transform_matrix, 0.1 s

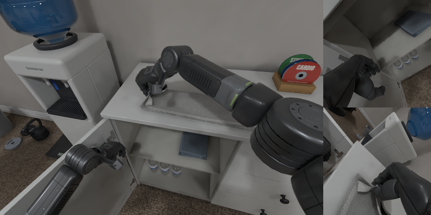R 645 222 418, 27 9 -96, 13 98 13, 0, tips 14 36 125, 22 51 126, 1 51 126, -13 47 122, -27 49 109. L 455 320 183, 0 0 -100, -100 0 0, 40, tips 15 -20 124, 21 -74 126, 4 -75 125, -12 -75 122, -27 -77 109. Camera 195 26 789, 70 23 -68, 26 -96 -6
right matrix: -0.954 0.134 0.270 0.645 0.164 0.982 0.091 0.222 -0.253 0.131 -0.959 0.418; gripper: 0.000; thumb: 0.014 0.036 0.125; index: 0.022 0.051 0.126; middle: 0.001 0.051 0.126; ring: -0.013 0.047 0.122; little: -0.027 0.049 0.109
left matrix: 0.000 -1.000 -0.001 0.455 -1.000 0.000 -0.001 0.320 0.001 0.001 -1.000 0.183; gripper: 0.040; thumb: 0.015 -0.020 0.124; index: 0.021 -0.074 0.126; middle: 0.004 -0.075 0.125; ring: -0.012 -0.075 0.122; little: -0.027 -0.077 0.109

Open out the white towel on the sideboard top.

right matrix: -0.952 0.132 0.275 0.645 0.165 0.981 0.100 0.234 -0.257 0.141 -0.956 0.400; thumb: 0.020 0.080 0.101; index: 0.018 0.026 0.113; middle: 0.005 0.037 0.119
left matrix: 0.000 -1.000 -0.001 0.456 -1.000 0.000 -0.001 0.320 0.001 0.001 -1.000 0.184; thumb: 0.015 -0.019 0.124; middle: 0.004 -0.075 0.126
